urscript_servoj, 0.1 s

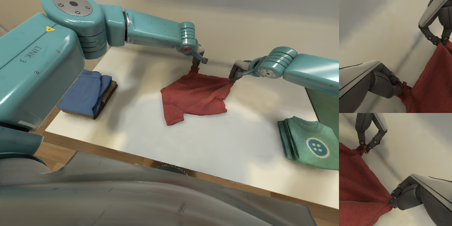R joints 99 44 -102 94 51 -48 58, 642 -203 37, 7 1 -100, 98 17 7, 0, tips 16 40 125, 21 51 126, 4 48 126. L joints 107 7 -113 68 64 -40 58, 680 -15 57, 10 -3 -99, -92 37 -11, 0, tips 16 -37 125, 22 -51 126, 8 -49 126. Torso joints 199. Base. Head 12 62. Camera 178 13 452, 46 10 -88, 21 -98 0
servoj([1.7293, 0.7710, -1.7719, 1.6492, 0.8819, -0.8429, 1.0206]) # right
rq_move(255) # right
set_thumb([0.016, 0.040, 0.125]) # right
set_index([0.021, 0.051, 0.126]) # right
set_middle([0.004, 0.048, 0.126]) # right
servoj([1.8691, 0.1287, -1.9724, 1.1851, 1.1249, -0.7046, 1.0198]) # left
rq_move(255) # left
set_thumb([0.016, -0.037, 0.125]) # left
set_index([0.022, -0.051, 0.126]) # left
set_middle([0.008, -0.049, 0.126]) # left
set_torso([0.199])
set_base([0.000, 0.000, 0.0000])
set_head([0.2102, 1.0824])

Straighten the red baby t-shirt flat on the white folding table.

set_thumb([0.020, 0.076, 0.106]) # right
set_index([0.019, 0.029, 0.114]) # right
set_middle([0.006, 0.036, 0.119]) # right
servoj([1.8698, 0.1313, -1.9729, 1.1885, 1.1236, -0.7052, 1.0206]) # left
rq_move(254) # left
set_thumb([0.020, -0.074, 0.107]) # left
set_index([0.018, -0.027, 0.114]) # left
set_middle([0.005, -0.038, 0.119]) # left
